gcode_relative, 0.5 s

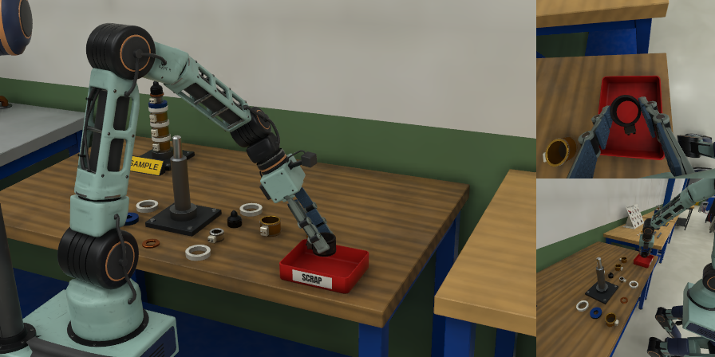R 431 -263 89, 12 -51 -86, -97 -24 1, 49. Base. Camera -905 -821 818, 82 42 -38, 44 -90 -4

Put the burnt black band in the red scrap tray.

G91 G1 X-0.4 Y0.0 Z-34.7 A0.0 B0.0 C0.0 S39.6
